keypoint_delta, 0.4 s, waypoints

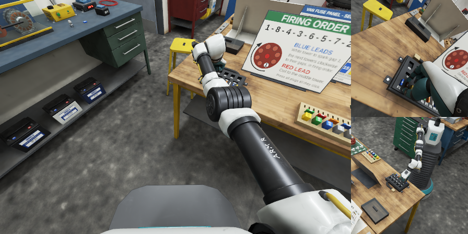R 198 480 641, -5 100 -6, 54 8 84, 9, tips 15 29 125, 15 63 126, 6 44 74, -10 40 66, -21 39 60. Base. Camera 531, 0 81 59, 100 0 0

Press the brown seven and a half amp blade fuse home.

R500501500503500504498499496t500502500i501491500m500500501r500500500l501500500
